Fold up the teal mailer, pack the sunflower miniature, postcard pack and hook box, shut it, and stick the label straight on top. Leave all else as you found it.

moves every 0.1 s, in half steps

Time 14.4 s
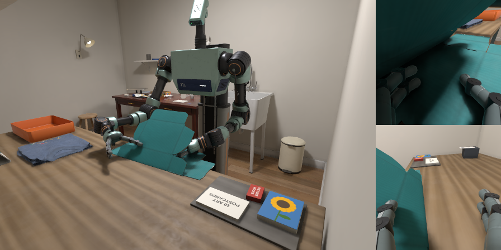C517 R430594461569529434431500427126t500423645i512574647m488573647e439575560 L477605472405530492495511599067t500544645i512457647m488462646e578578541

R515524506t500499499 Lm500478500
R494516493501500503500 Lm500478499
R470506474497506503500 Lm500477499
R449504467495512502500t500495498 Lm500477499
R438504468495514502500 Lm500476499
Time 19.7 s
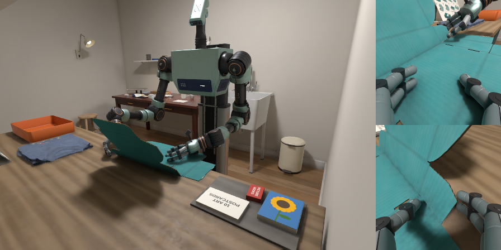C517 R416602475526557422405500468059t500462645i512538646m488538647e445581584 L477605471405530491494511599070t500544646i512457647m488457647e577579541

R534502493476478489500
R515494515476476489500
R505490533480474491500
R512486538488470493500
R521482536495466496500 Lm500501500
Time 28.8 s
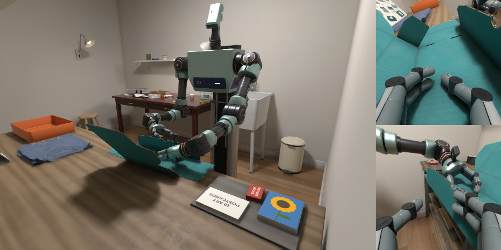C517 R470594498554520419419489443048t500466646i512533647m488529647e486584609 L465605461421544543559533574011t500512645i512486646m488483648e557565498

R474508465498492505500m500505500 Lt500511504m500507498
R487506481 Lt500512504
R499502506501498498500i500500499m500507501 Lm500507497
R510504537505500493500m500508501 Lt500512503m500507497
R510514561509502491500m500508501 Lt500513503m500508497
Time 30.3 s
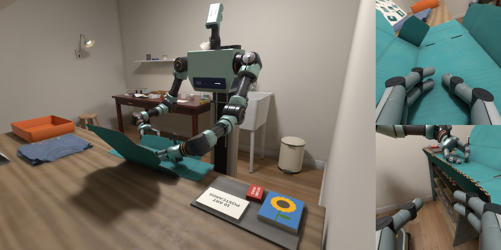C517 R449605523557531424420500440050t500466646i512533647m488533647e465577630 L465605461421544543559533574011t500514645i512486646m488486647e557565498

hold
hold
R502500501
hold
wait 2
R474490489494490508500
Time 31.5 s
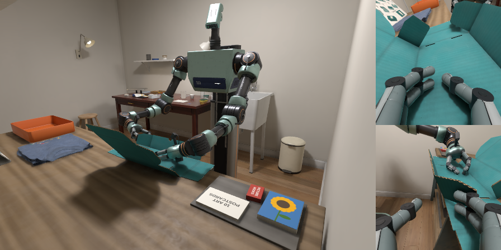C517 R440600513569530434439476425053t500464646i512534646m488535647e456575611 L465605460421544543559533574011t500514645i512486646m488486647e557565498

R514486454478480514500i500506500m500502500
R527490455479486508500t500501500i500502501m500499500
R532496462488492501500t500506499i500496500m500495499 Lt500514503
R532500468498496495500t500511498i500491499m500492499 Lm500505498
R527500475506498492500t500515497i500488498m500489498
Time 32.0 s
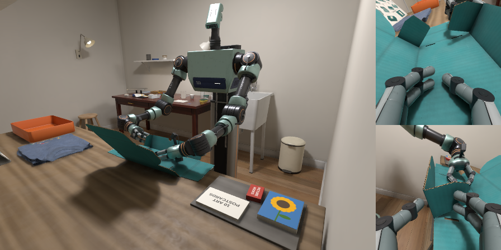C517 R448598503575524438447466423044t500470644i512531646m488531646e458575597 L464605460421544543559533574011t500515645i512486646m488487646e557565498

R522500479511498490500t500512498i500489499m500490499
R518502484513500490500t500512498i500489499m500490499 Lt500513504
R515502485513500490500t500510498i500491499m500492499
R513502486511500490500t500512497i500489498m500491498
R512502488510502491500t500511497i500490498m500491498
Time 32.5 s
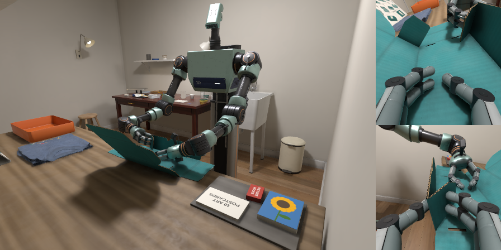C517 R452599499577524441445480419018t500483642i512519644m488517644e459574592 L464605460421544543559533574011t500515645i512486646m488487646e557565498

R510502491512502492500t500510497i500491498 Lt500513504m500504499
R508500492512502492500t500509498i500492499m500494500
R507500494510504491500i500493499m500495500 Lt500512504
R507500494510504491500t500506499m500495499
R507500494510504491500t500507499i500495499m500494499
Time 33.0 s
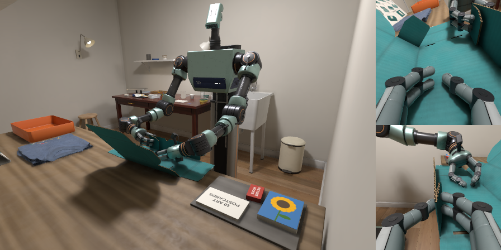C517 R453600498578524442442493419004t500490641i512510643m488510643e461575591 L465605461421544543559533574011t500514645i512486646m488486646e557565498

R507500494510504493500 Lm500504499
Rt500507498i500496500m500494499
Rt500505499i500497500m500495499
R506500496501500498500t500502499i500499499m500498499
Rt500499500i500501500m500501500
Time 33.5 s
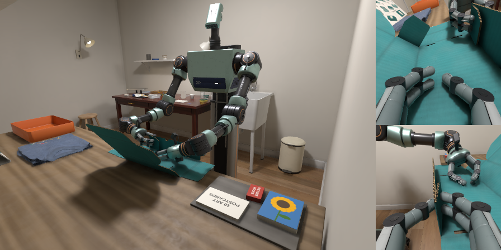C517 R453600498577524442440497420004t500489642i512510644m488511644e461575591 L465605461421544543559533574011t500514645i512486646m488486646e557565498

Rt500498500i500502500m500502500 Lm500503499
Ri500502500
hold
R500500500499500502500t500498499i500503500m500503500 Lt500512504
R493498501493498506500t500497499i500504500m500504500
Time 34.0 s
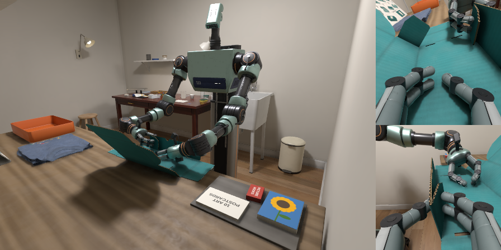C517 R454600498577524442441496420011t500485643i512513644m488514644e461575591 L465605461421544543559533574011t500514645i512486646m488486646e557565498

R483496503487498510500
R474496510484500512500t500488501i500512502m500514501
R468494519483500514500t500490502i500509502m500508502
R459490532491504511500t500481502i500518502m500515502
R450484544500508504500t500488501i500508501m500506501
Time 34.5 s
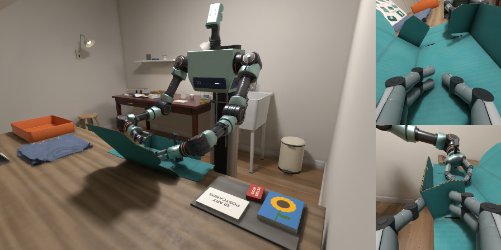C517 R445598503574526438441481422043t500467645i512528646m488528646e457574595 L465605461421544543559533574011t500514645i512486646m488486646e557565498

R438478556514512498500t500491501i500508501m500507501
R431476561523516493500t500500501
R458484540516510494500t500502500m500503500
Rt500503500
R501500498
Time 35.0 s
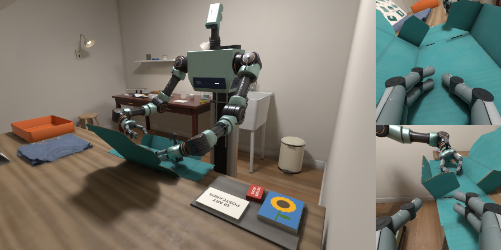C517 R434594513570531435434492425050t500465645i512533647m488533646e450572606 L465605461421544543559533574011t500514645i512486646m488486647e557565498

hold
hold
R493462477517494512500t500504500i500495500m500496500 L515494505503498493500t500517503i500496500m500499499
R486428452532488523500t500505500m500495500 L523472502509492491500t500527502i500487500m500489499
R493420436534484528500t500505500i500495500 L532470492513484490500t500534498i500479500m500478500
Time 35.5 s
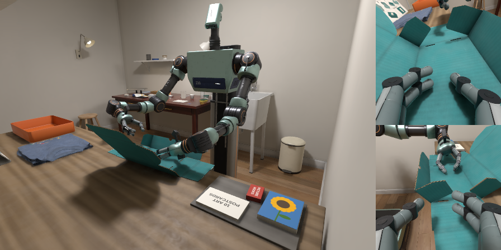C517 R431585506569547445439496421043t500469646i512529647m488530646e447568598 L467601460421546542557527578035t500533648i512480647m488482646e560567500

R509436430530484526500t500502500i500499500m500499500 L538484484518478488500t500514498
R530462422523482523500t500505499i500496499m500497499 L543492482522474486500t500500498i500488500m500486501
R547494418514482517500t500503500i500498500m500498500 L541496481520474485500t500492500
R553512419510482517500t500505499i500495499m500496500 L546496479517472486500t500493500
R552524427508486521500t500500501i500499500m500499500 L550496476515470487500m500499500
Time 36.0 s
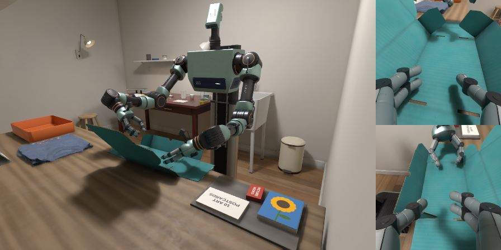C517 R441582485565567466454500411034t500474645i512525646m488526646e451557568 L479600454419550530537505593056t500538646i512465647m488465647e570573503

R552542442506492527500t500499500m500499500 L560496472510468487500
R545560463503500532500i500501500 L567494466504468486500
R537566475501504531500 L565494463499466487500
R530562482501506527500 L553496454499464488500
R517554492501504518500 L528504432499458488500
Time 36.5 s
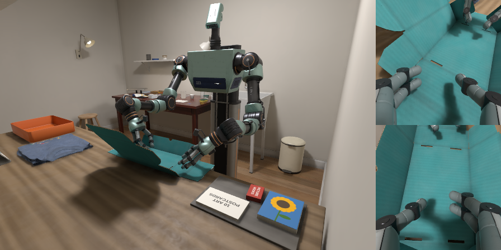C517 R452598476546583468455491411036t500472645i512525646m488526646e466560561 L495600442420560504505499600055t500537646i512465647m488464647e586576505

R507544499 L502510411499456488500
R501538503499500502500 L466510419499470493500
R499532502 L439510440499488502500
R499518502 L433508479498506514500
Rm500501501 L444506512497518523500
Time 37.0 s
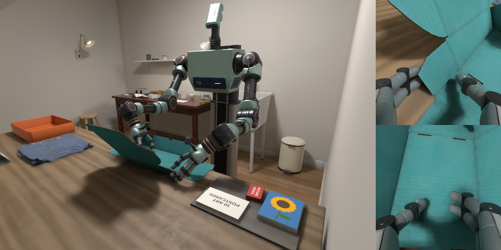C517 R452604475545583467455489411036t500472645i512525646m488525646e468561561 L484603427418557493492499600055t500537646i512465647m488464647e575571498

Rt500504499i500497499m500498500 L481500524497524527500
Rt500507499i500494499m500495500 L518490523499528526500
Rt500510498i500493499m500494499 L535484524502530521500
Rt500509498m500494499 L533478530501532513500
Rt500504499i500499499m500497500 L524474539501536507500
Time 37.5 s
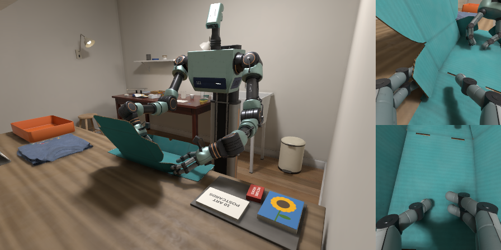C517 R452604474544583467455488411022t500481643i512519645m488522644e468561561 L489599435411541517519500598056t500537646i512463647m488464647e579570495

Rt500493502i500507501m500504502 L514472548501538503500
Rm500505503 L496474553500534500500i500502500
Rm500506503 L490484537500520500500i500503500
Rt500493502m500506504
Rt500493502m500506503 L498498504500502500500
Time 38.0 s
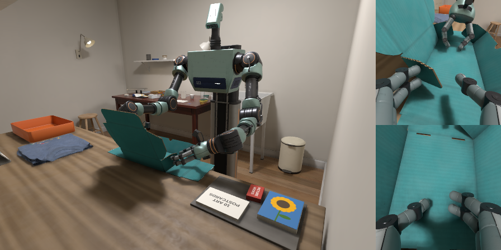C517 R452604475544583467455488411031t500477644i512526646m488523645e469562561 L489595444415540534538500593056t500537646i512463647m488464647e577568493

Rt500492502m500507503 Li500504499
R499500502500500500500t500492502m500508503
Rt500492502
Rt500493502m500507502
Rm500501500 L501498503i500502500
hold
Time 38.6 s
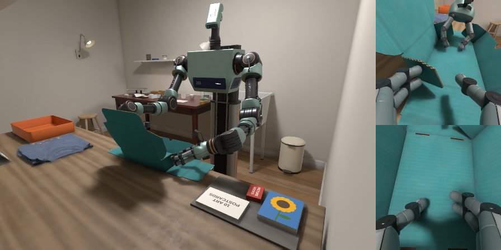C517 R451604474544584466455488411039t500472646i512526646m488531648e469562561 L489595443415540535538500593055t500537646i512465646m488464647e577568493

Rm500497499
R502510505501500498500m500496498 L495496511500504500500
R503520508503500497500t500496501m500496499 L489492524500510500500i500501501
R502524510 L469494536
L446500544498500499500
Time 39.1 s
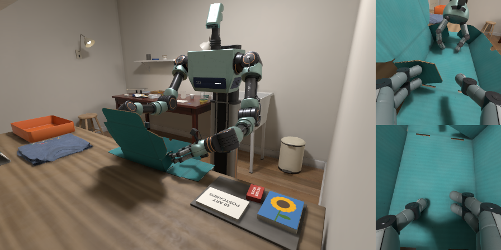C517 R451604475544583467455489411037t500473645i512526646m488528647e468561561 L486594448417540538542500591055t500537646i512465647m488464647e575568494

Rm500498500 L433508538501486498500i500501500
L434514526501474498500
Rm500497500 L443516514500466500500i500499500
L451518507500462500500
L466514502500472500500
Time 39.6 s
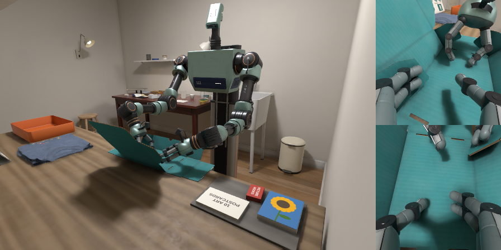C517 R451604475545583467455489411037t500473645i512526646m488528647e468561561 L470598454410541517519499598054t500537646i512466647m488465646e568575508

Rm500496500 Li500499500
hold
Lt500498500i500501500m500501500
Rm500495500 Lt500496499i500503499m500502500
Lt500491498i500507499m500506499
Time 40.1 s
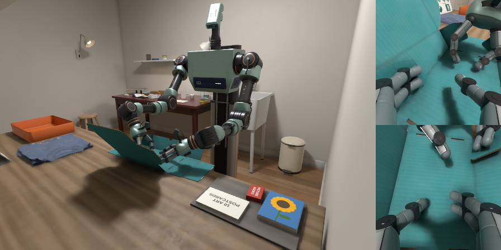C517 R451604475545583467455489411037t500473645i512526646m488528647e468561561 L468598454410541513514500599052t500535646i512466647m488465646e568576510

Rm500495499 Lt500486497i500511498m500511498
Rm500495499 Lt500501500i500499500m500500501
Rt500496502m500494499 L511494500500512500500i500496501
L530486502500526500500t500508502m500493502
L549480493500534500500m500495501
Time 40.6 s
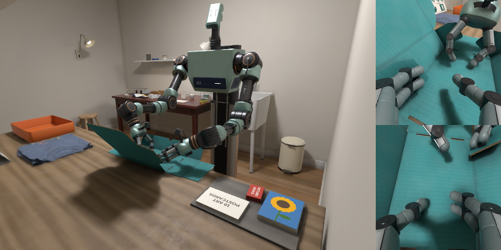C517 R451604475545583467455489411036t500473645i512526646m488527647e468561561 L471597454411541521523500597047t500533645i512468647m488468647e569574506

L566478483500536500500m500496500
L571486468500526500500m500498500
Rm500494499 L573496454500516500500m500500499
L571486468501502498500m500502500
L571466497499490497500
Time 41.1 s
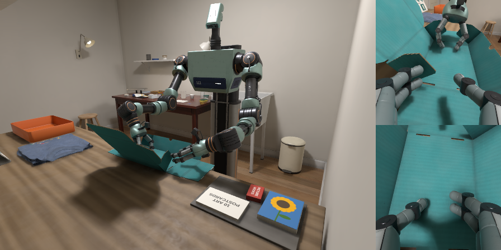C517 R451604475545583467455489411036t500473646i512526646m488526646e468561561 L490593446417541537541500591050t500534646i512467647m488466647e578569494

L572456530497486497500m500501500
L569456552499486497500
L561472571501488503500
L553490587504490506500
Rm500496500 L550500594503492508500
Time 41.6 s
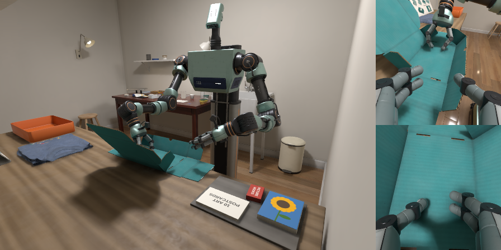C517 R451604475545583467455489411035t500473646i512526646m488525646e467561561 L509585461413542527529500596050t500534646i512467647m488467647e608574507

Rt500495501 L549502596502492510500
L547502595504492511500
Rt500495501 L547502591505494509500
Rm500497500 L534502567502496505500
L512500527501498503500
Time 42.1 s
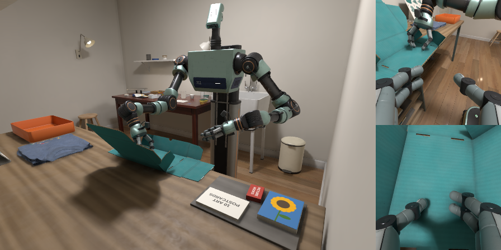C517 R451604475544583467455489411035t500473645i512526646m488525646e468561561 L521585485409535521523500597050t500534646i512467647m488467647e637566521

L498500504
Rm500498500
hold
hold
L492544492
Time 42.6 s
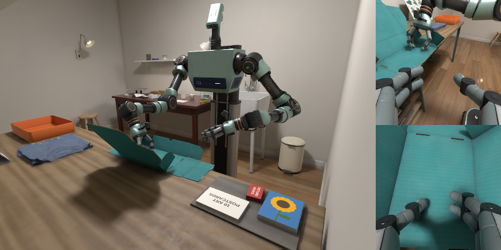C517 R451604475544583467455489411035t500473645i512526646m488525646e468561561 L521585485408534521522500597050t500534646i512467647m488467647e637565522

Rm500499501 L485586485
L477592477499502502500
L476570465495504502500
Rm500500501 L479534454489512506500
Rt500496502 L481498448483520510500t500501500i500499500m500499500
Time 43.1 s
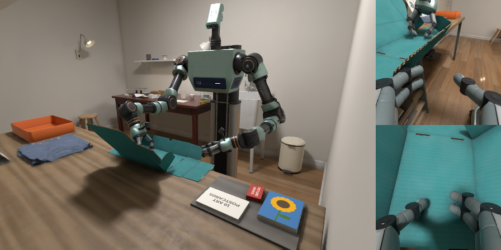C517 R451604475544583467455489411035t500473645i512526646m488525646e468561561 L516604477408532524527504596050t500534646i512467647m488467647e619577525

R503522508503500499500 L478482451478524510500
L469480460475524507500t500503500i500496500m500497500
L461482470475526507500t500502500m500498500
Rm500501500 L455486482478524510500t500503500i500494500m500497500
L450490500482518516500
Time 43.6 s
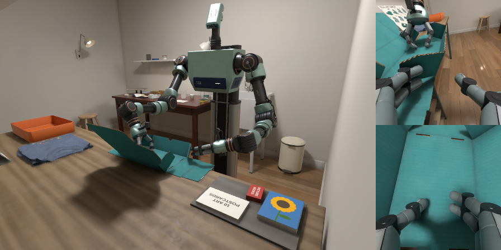C517 R451604475545583467455489411035t500473646i512526646m488525647e468561561 L508599468413530539547528584054t500536646i512466647m488465647e602578511

L447492511487512519500t500499500i500499500m500501500
L453496517498506510500t500494499i500505499m500505499
Rt500495501 L460498515506502501500t500489498i500509499m500508499
L468502514511502494500t500485497i500512498m500511498
Rm500500501 L474502510514500493500t500488498i500511499m500510499
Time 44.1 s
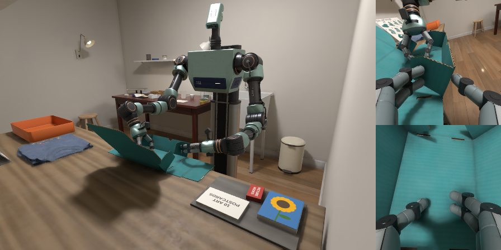C517 R451604475545583467455489411035t500474645i512526646m488526646e468561561 L496598471414524544550532581039t500528644i512471645m488471646e590579512

R501522507 L479504508514500493500t500488497i500511498m500511498
L482502507512500492500t500490497i500510498m500509498
Rm500501501 L484502506513500490500t500488497i500511498m500509498
L482502505516498489500t500490498i500509499m500507499
L483504503521494487500i500508499m500506499
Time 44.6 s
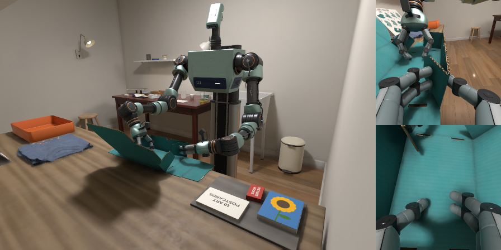C517 R451604475545583467455489411035t500474645i512526646m488526646e468561561 L492599473415525547551516584015t500516642i512484644m488484643e585579512

Rm500501502 L484504502525492487500t500492499i500507499m500506500
Rt500494502 L488502501517494490500t500493498i500506499
Lt500495499i500503500m500503500
Lt500500499i500499501m500499500
Rm500502501 Lt500503500i500497500m500497499
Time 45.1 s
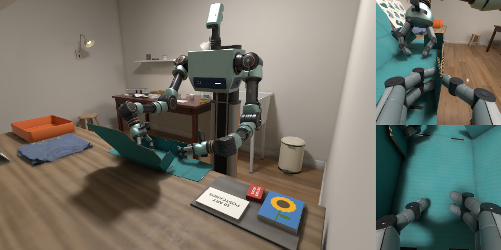C517 R451604475544583467455489412035t500473645i512526646m488525647e468561561 L490600474415524547549503587005t500511641i512489643m488489643e584579512

hold
L499500497497500501500t500500501i500499500m500499500
Rm500503501 L505498493490502507500t500499500i500499500m500499500
L512496488483502510500t500503500i500495501m500495501
L523494484480502511500t500513501i500484501m500487502
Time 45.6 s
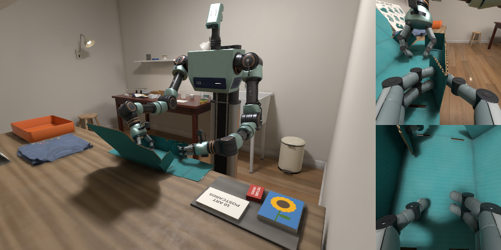C517 R451604475545583467455489412035t500473645i512526646m488525647e468561561 L492599472415524546550511586015t500517643i512485644m488485643e585579511

L533494480481498509500t500509501i500488502m500492502
Rm500503501 L547490477490494502500t500518502i500482502m500486503
L560484472501492494500i500493502m500492502
Rt500494501 L572480466508488486500t500511501i500495500m500492501
L574478465514486482500t500501500i500499500m500495500
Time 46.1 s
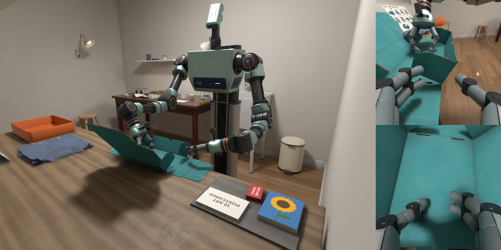C517 R451604475545583467455489411035t500474645i512526646m488526646e468561561 L506596465413528539545515588051t500537645i512468647m488470646e600577508

L549484478512490488500t500497500m500497500
Rm500504501
hold
Rm500504502
hold
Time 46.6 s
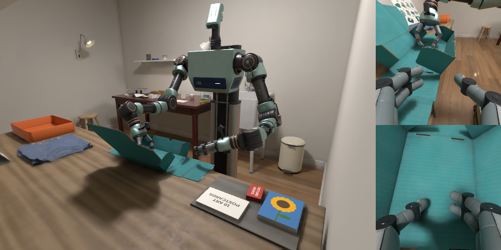C517 R451604475545583467455489411035t500473645i512526646m488526646e468561561 L512594462412531537541508591050t500535645i512468646m488468646e607575507

hold
L503508517480488511500
L507514534461476520500
Rt500495502 L511520540453474523500
Rm500505502 L511528533451474522500
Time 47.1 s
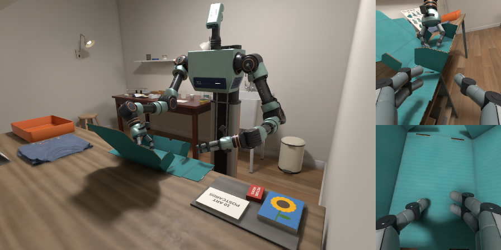C517 R451604475544583467455489412035t500474645i512526646m488526646e468561561 L514598468404526514523539589050t500535645i512468646m488468646e618576519

L513542521450472519500
L515554511451474516500
L518562504453476512500
L521568496452478509500
Rm500505502 L520568489455480508500
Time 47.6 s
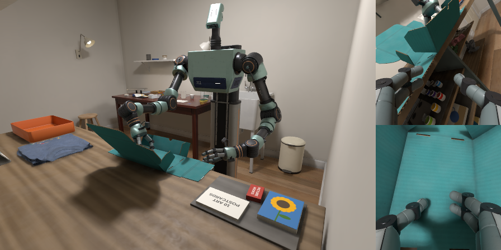C517 R451604475544583467455489412035t500474645i512526646m488526647e468561561 L519613468402512483498576565050t500535645i512468646m488468646e621578538

L518570479455480508500
L512556464463482505500
Rt500493502 L503528449479490502500
L499502443486498498500
L500476450483502495500
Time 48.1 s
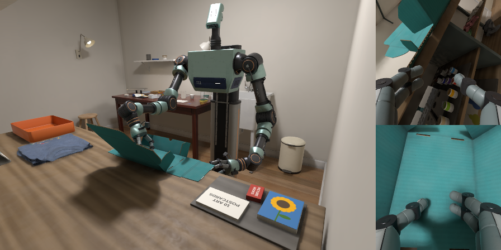C517 R451604475544583467455489412035t500474645i512526646m488526647e468561561 L522621456404503471490590543050t500535645i512468646m488468646e613581534

L501458463477504492500
L499446478471508492500
L495442487467512490500
L488442493467514490500i500498500
L483446495471516492500i500497501
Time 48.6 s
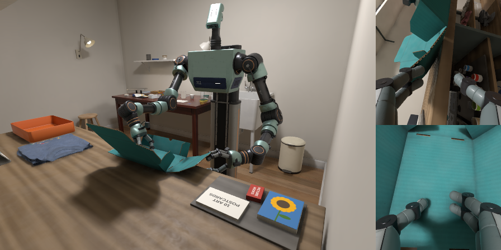C517 R451604475544583467455489412035t500474645i512526646m488526647e468561561 L521607452402505480501599516049t500535645i512470646m488468646e618578527

L477448492475522491500i500496501
L473454492483526490500i500495501m500499500
L469456495485530489500i500495500
Rt500493501 L465462495490532489500t500501500i500495500m500498500
L462468492495534487500i500495500
